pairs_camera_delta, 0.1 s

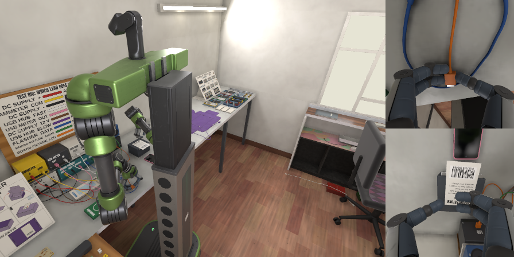R -371 59 1530, -2 87 50, -43 45 -78, 19, tips 0 -19 130, 12 18 130, -12 18 130. L -372 362 1271, -1 90 44, 84 -23 49, 12, tips 0 17 126, 12 -10 128, -12 -14 130. Base. Camera 1757, 2 -86 -50

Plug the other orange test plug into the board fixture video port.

R: position x=+0 y=+0 z=+0 grip=+1 thumb thumb_x=+0 thumb_y=+0 thumb_z=+0 index index_x=+0 index_y=+0 index_z=+0 middle middle_x=+0 middle_y=+0 middle_z=+0 | L: position x=-1 y=+4 z=-1 rotation rx=-0.5 ry=-0.2 rz=+0.1 grip=-12 thumb thumb_x=+0 thumb_y=-4 thumb_z=+0 index index_x=+0 index_y=+4 index_z=-1 middle middle_x=+0 middle_y=+5 middle_z=-2 | base forward=+0 left=+0 turn_left=+0.0
